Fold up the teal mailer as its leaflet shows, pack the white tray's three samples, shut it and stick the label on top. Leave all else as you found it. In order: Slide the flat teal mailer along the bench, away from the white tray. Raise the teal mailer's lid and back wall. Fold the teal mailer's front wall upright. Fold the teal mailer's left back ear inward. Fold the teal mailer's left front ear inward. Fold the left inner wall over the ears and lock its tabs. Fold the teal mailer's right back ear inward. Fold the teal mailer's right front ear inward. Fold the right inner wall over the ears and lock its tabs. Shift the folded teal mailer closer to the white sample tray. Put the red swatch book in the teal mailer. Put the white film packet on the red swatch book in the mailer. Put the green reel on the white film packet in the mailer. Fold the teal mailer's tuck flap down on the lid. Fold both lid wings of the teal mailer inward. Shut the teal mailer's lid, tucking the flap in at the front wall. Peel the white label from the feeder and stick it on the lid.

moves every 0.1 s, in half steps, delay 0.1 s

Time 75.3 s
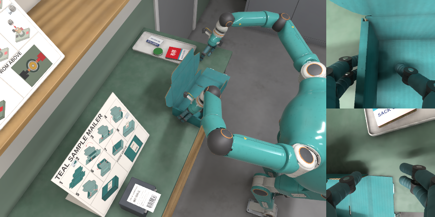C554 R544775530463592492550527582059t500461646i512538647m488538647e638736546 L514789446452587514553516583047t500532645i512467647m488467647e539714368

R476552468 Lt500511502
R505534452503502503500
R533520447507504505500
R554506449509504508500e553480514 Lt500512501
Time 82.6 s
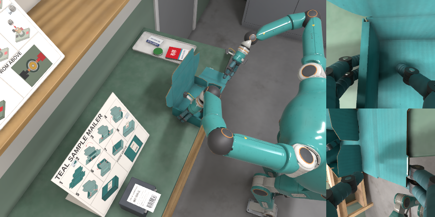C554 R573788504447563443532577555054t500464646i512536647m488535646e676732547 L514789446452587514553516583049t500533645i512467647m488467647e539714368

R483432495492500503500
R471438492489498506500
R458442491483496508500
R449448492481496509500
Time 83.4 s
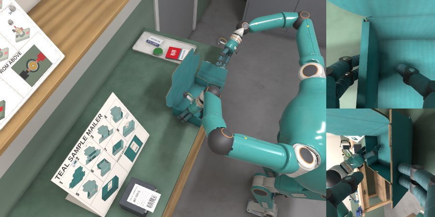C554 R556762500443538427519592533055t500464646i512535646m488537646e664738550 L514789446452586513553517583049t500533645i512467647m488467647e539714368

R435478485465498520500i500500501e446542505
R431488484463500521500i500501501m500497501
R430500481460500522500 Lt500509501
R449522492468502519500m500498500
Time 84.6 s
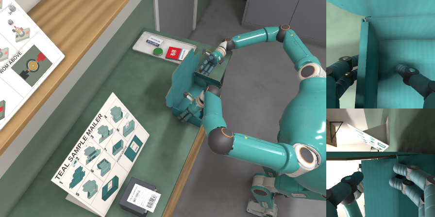C554 R538772498433513427506599513043t500464646i512529645m488520643e651757550 L514789446451586513553517583048t500532645i512467647m488467647e539714368

R486514477543516479500i500514502m500528505
R485514479541516480500i500503500m500532506e481428490 Lt500510503
R486516481540516482500i500497500m500536506
R484520480539514484500m500539505
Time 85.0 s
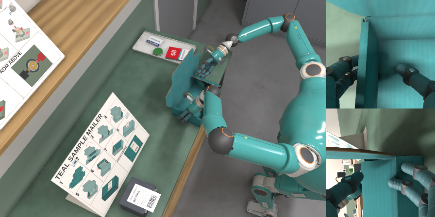C554 R537772496430544444523588541049t500464646i512540647m488519641e650738549 L514789446451586513552517583048t500533645i512467647m488467647e539714368

R483524478540514487500m500542505 Lt500511502
R483530478545514486500m500545504
R481536479548514483500m500546503
R481544479552516485500m500546503
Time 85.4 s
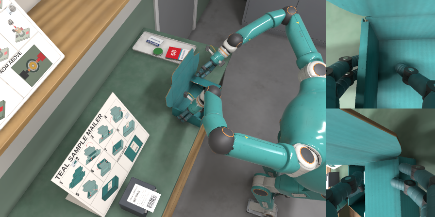C554 R536771492431567472536565566050t500464646i512537647m488524642e641721543 L514789446451586513552517584048t500532646i512467647m488467647e539714369

R481548483551516487500m500545502
R484548491532512492500m500544502 Lt500511501
Rm500543501e474500489
Rm500540500
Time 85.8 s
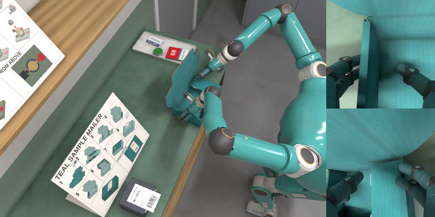C554 R534771489434575495544544579053t500464646i512536647m488532644e632714537 L514789446451586513552517584050t500534646i512467647m488467647e539714368

hold
hold
Lt500509501
R495548511496494500500
R501546507496472498500m500538500
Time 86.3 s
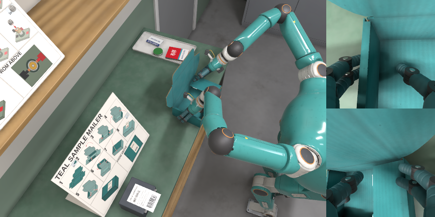C554 R534771489434575495544543579053t500464646i512536647m488532644e632714537 L514789446451586513552517584049t500534645i512467647m488467647e539714368

R505542504499454497500
R507538503499446497500
R508536501507446499500
R509536499524448499500i500499499
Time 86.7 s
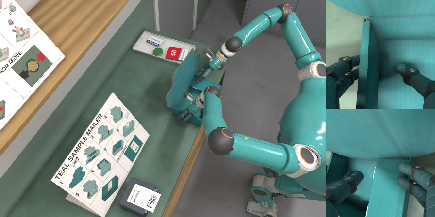C554 R536771487440576476516541590054t500464646i512536647m488534645e635717540 L514789446451586513552517584049t500534645i512467647m488467647e539714368

R510536496539448501500m500535499e487500495 Lt500508502
R511534494547448502500e483490489
R514530497548464501500m500532499
R514524502548504499500
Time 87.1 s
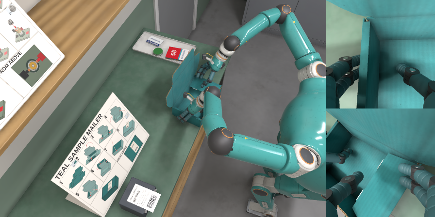C554 R538772484447581477483516597056t500464646i512535646m488538646e632715538 L514789446451586513552517584049t500534645i512467647m488467647e539714368

R514516508545542502500m500527498e455472462
R509510508524564504500m500515498
R505504504499576508500m500484502
R497508507476568511500m500473502
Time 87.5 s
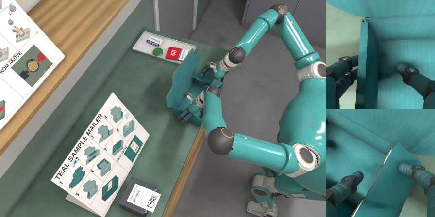C554 R542775485447583516510487599070t500464646i512536646m488565645e622709529 L514789446452586514553517583049t500534645i512467647m488467647e539714368

R488516512461548516500i500499501m500473501
R482522516455536520500m500483499 Lt500507501
R480530511454532522500m500477500e523534534
R473530508463520517500i500498500m500468500e516528524
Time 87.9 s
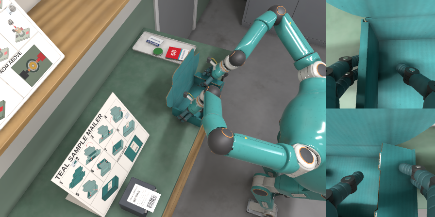C554 R540775489443580516545514588068t500464646i512537647m488562645e625713533 L514789446451586513553517583049t500533645i512467647m488467647e539714368

R465522507476506510500m500459501
R470512505m500453499
R479508498491498507500i500500499m500450497 Lt500512503
Rm500449494 Lt500513503
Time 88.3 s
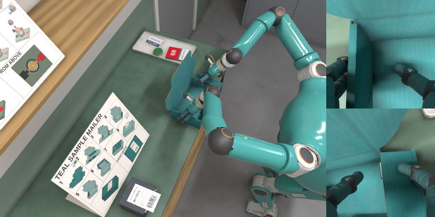C554 R536778491441580512550525583066t500464646i512535647m488559645e625715534 L514789445451586512552517584048t500530644i512463647m488466647e539714368

Ri500501500m500448492 Li500507499m500503499
Rm500448490 Lt500504502i500503499m500503499
Rm500448489 Lt500498500i500506499m500507499
Rm500449488 Lt500493499i500510499m500510498
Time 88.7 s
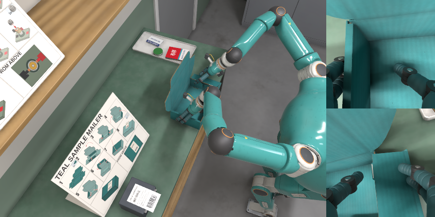C554 R536777492440579512550525583061t500464646i512536647m488548646e626715534 L514789445451586512552517584051t500529644i512459647m488463647e539714368

R487516484491496505500 Lt500492498i500515499m500515498
Lt500490498i500518498m500518497
Lt500491498i500519498m500519497
Lt500497500i500516499m500516498
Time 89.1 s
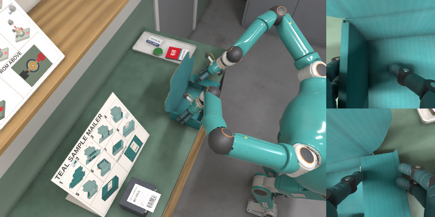C554 R535775491439579511549526583043t500464646i512536647m488511637e625715534 L513790445451586511552519584041t500519642i512458646m488462646e539714369

Rm500496502 Lt500504501i500511499m500511499
Rm500509508 Lt500508503i500507500m500507500
Rm500516511 Lt500510503i500505500m500505500
Rm500523513 Lt500511504i500504500m500504500
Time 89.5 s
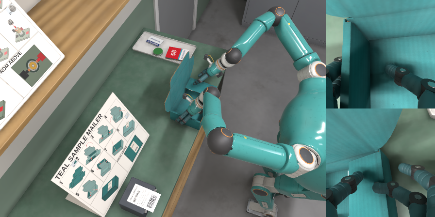C554 R535777490438578509549529582035t500464646i512536647m488496632e625716535 L513791444451586510552519583037t500516641i512460646m488464646e539714369

Rm500529514 Lt500512504i500504500m500504500
Rm500534514 Lt500513504i500503500m500503500
Rm500538513
Rm500542511 Li500503500m500503500
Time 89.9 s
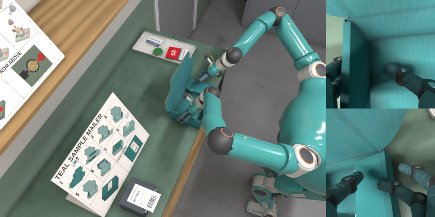C554 R535776489438578508548530582038t500464646i512536647m488502637e626715535 L514790445451586511552519583040t500518642i512459647m488463647e539714369

Rm500547510 Lt500512504
Rm500553509 Li500503500m500503500
Rm500555508 Lt500511503
Rm500561505 Lm500502500
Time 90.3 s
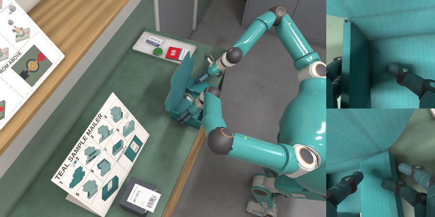C554 R534775488437577508548531582042t500464646i512536647m488509639e625715534 L514790445451586512552518583042t500520642i512459647m488463647e539714369

Rm500563503 Li500502500
Rm500564501
Rm500564499
Lt500511503i500503500m500503500
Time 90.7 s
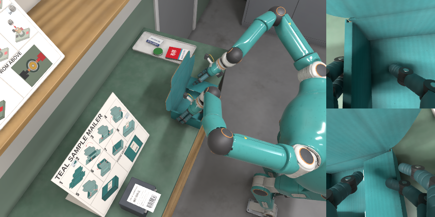C554 R534774488437577507547531583045t500464646i512536647m488516641e625715534 L514790445451586512553518583043t500522642i512461647m488464647e539714369

hold
R504540521 Lt500512503i500505500
Rm500558498 Lt500513504
Lt500515504
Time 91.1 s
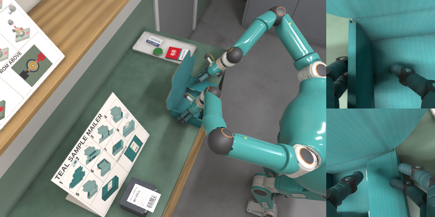C554 R534773488437577508547531583048t500464646i512536647m488521642e625715534 L514790446451586513553518583043t500525643i512463647m488467647e539714369

R504534517 L497522501t500516504i500502500
R499516508501500498500 L497528503t500517503
R497496501 L497532503t500518503
R499476502m500550496 Lt500520503
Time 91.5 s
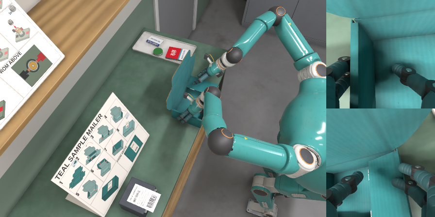C554 R534772486437577508547530583051t500464646i512536647m488529644e624714533 L514790446451586513553517583043t500527644i512466647m488467647e539714368

R500458506498500499500e514480497 L496532498494500500500t500519503
R501430509496498505500m500500501e530474502 Lt500521504
R511428526485494505500m500471505 Lt500523504
R520448554463488506500m500465506 Lt500523504
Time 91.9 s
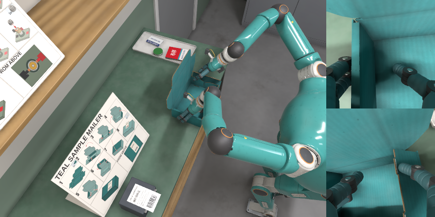C554 R534763487437577507547531582075t500464646i512536647m488575641e627710533 L514790446451586514553517583045t500528644i512466647m488467647e539714368

R525468576444482509500m500470503 Lt500524503
R526484583436478512500 Lt500524502
R525500584443480513500
R527526585459486511500 Lt500525502
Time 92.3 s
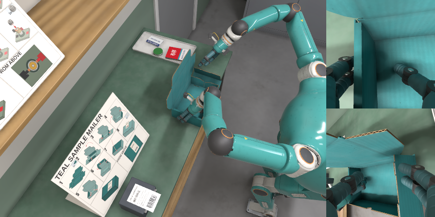C554 R540754499434570473536561571057t500464646i512536647m488539647e648719544 L514789446451586514553517583046t500530644i512466647m488467647e539714368

R523536568475492507500
R511524535
Lt500525502
hold
